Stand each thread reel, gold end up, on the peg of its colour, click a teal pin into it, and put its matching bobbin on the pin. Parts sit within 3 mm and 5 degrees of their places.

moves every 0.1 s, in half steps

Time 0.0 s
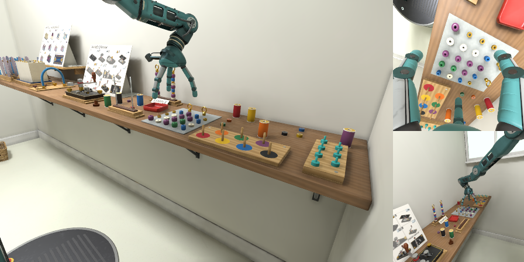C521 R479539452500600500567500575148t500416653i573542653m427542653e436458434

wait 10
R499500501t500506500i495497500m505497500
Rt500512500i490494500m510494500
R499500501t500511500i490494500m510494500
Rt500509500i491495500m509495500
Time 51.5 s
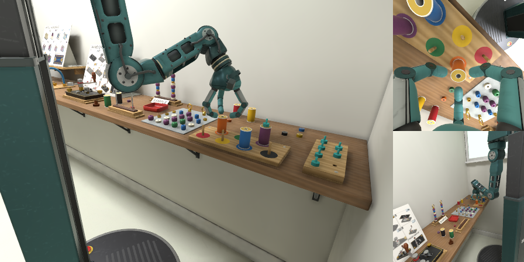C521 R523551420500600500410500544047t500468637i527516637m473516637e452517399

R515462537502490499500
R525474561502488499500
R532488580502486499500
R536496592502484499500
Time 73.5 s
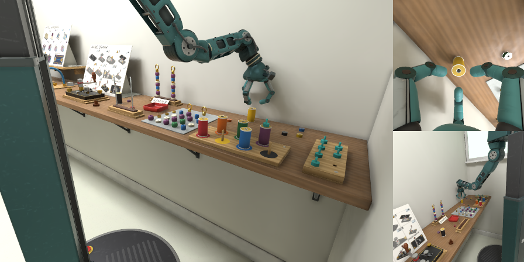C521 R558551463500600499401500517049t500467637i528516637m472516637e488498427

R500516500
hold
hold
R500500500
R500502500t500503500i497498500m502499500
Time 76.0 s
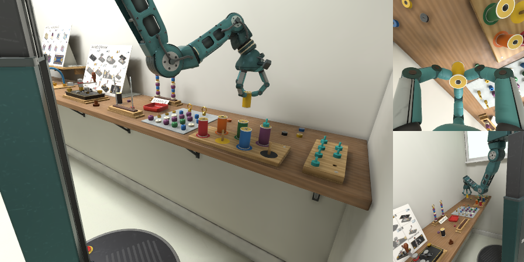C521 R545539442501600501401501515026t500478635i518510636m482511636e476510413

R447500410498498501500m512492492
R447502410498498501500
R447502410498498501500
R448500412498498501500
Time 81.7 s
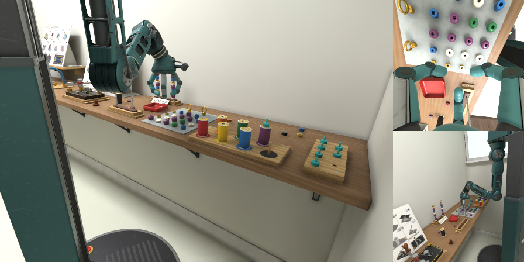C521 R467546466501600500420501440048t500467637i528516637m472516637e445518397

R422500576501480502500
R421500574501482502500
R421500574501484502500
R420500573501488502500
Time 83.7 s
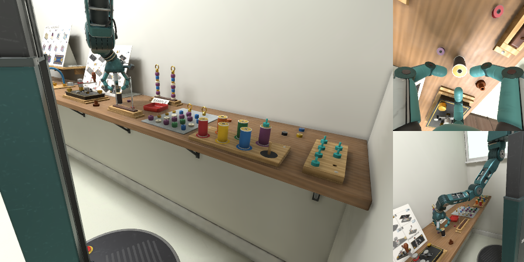C521 R400553522501600500436501424048t500467637i528516637m472516637e417492450

hold
R505510497499500503500t500505500i496498500m504498500
R509522495
R509528495m505497500
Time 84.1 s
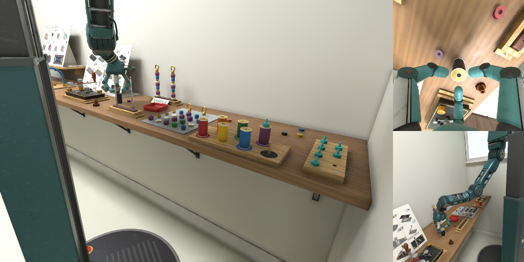C521 R401556522500600499436499424041t500471637i525514637m475514637e418493449

R504526495t500505500i495497500m505497500
R502518499t500506500i495497500m505497500
R500510500i495497500m505497500
R500504500i495497500m505497500
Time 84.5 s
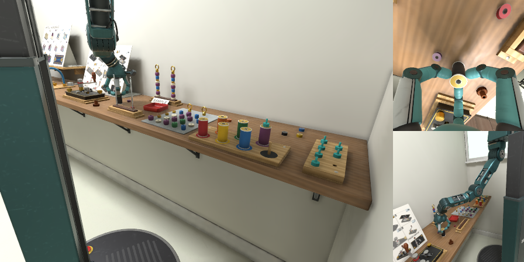C521 R401559521500600500436499424030t500477637i520512637m480511637e418493449

Rt500498500i495497500m500500499
Rt500500498i497498498m503498498
R500498500t500505496i493496494m508495494
R500482500t500509495i489493491m513493492
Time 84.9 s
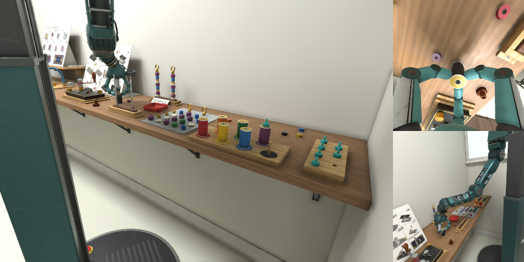C521 R401559521500600500436499424027t500477635i518510636m481511636e419493449

R502462499t500506497i491495494m510494494
R512444492
R525434483500502500500
R545436465500506500500i491495494
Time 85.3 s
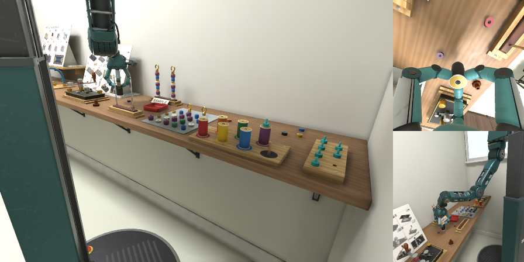C521 R405547519500600500435500424026t500478635i518510636m481511636e420496446

R565446451500510500500t500507496i489494493m511494493
R580462441499514498500t500508496i488493492m513493492
R587478437497516499500
R589490434497518499500
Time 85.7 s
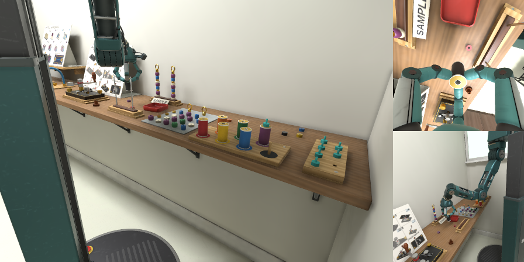C521 R422539506499600501427500431026t500478635i518510636m482511636e429505437

R591498433498518501500
R590500431499520498500
R590502431499522498500
R589502432497524499500
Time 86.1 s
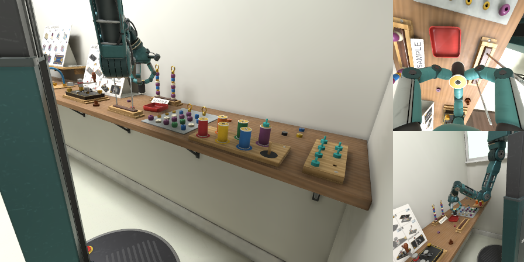C521 R441539491499600501418500443026t500478635i518510636m482511636e437512425

R588502430497526499500
R588500430499528498500
R585500429499530498500t500508495m514493491
R585500429497532499500
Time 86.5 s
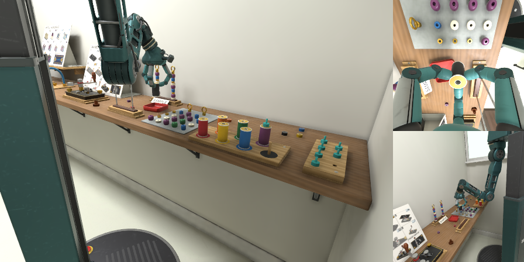C521 R457539478499600501409500459026t500478635i518510636m482511636e444515414

R585500429499534498500
R584500427499536498500
R582500428499538498500
R579500430499538498500
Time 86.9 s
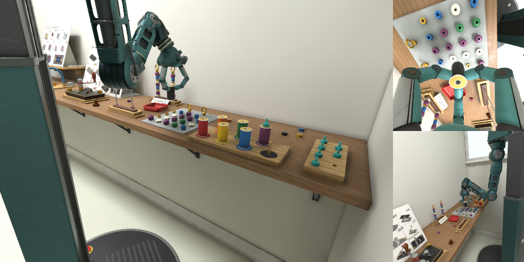C521 R477539461499600501401499488026t500478635i518510636m482511636e447517405

R574502430497538499500
R572502431497538499500
R572500434499538498500
R572500434499540498500
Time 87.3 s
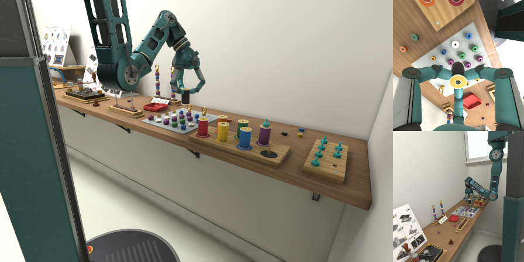C521 R490539448499600501401499512026t500478635i518510636m482511636e448517401

R571500432499540498500m514493491
R570500430499538498500m514493491
R570500430497538499500m514493491
R572500427497538499500m514493491
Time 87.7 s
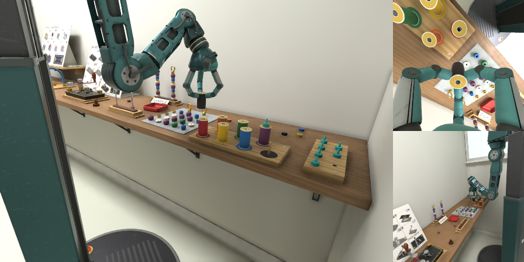C521 R507539431499600501410499543026t500478635i518510636m482511636e450517401

R574500426499538498500m514493491
R575500423499538498500m514494491
R576500420497536499500m514494491
R577500418497534499500m515494491
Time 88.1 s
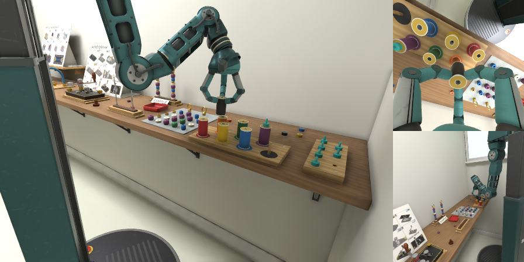C521 R522540414499600501425498566026t500478635i518510636m482511636e458516402

R577500418496532497500m515494491
R577500418498530496500i488493493m515494491
R577500418499528498500m515494491
R575498419499526498500m515494491
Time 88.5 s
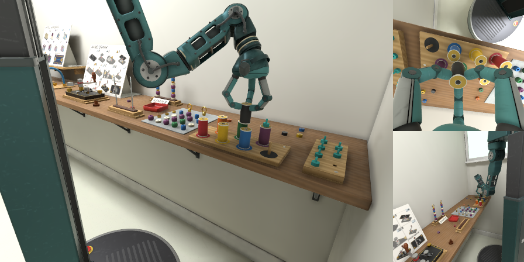C521 R538540396499600501441499581026t500478635i518510636m482511636e469514400

R571500420497522499500m515494490
R563506429497518499500m515494490
R552512444499514498500m515494490
R532520466499508498500m515494490
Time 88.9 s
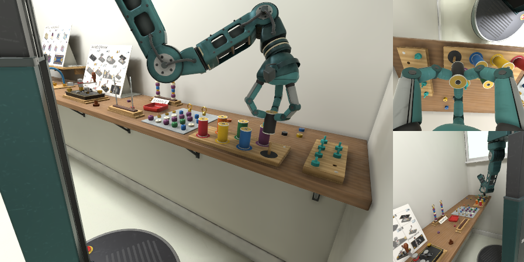C521 R550542382499600501452499588026t500478635i518510636m482511636e481510396

R515524485499504498500t500508496m515494490
R505518497m515494490
R502508499t500505497i492496495m511496493
Rm511496493
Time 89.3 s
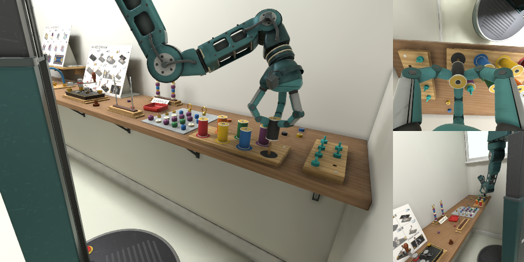C521 R551545381500600500453500588026t500478635i518510636m482511636e481509396

Rm511496493
Rm511496493
Rm511496493
Rm511497493
R498506501m511497493
R497514499m511497493
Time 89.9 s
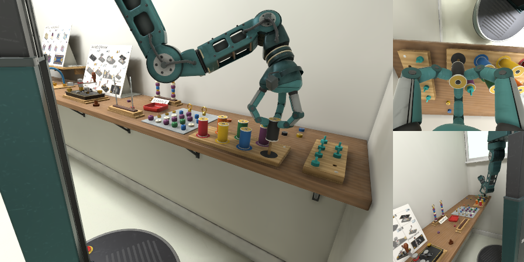C521 R551546381500600500452500588026t500478635i518510636m482511635e481510396

R497520499i491496495m511497493
R498520501m511497493
R500522500m511497493
R500524500m511497493
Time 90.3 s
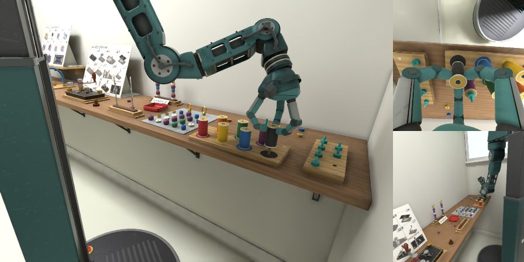C521 R551550381500600500453500588026t500478635i518510636m482511635e479510396

R500524500m511497493
R500524500t500505498m511497493
R500524500m511497493
R500520500m511497493
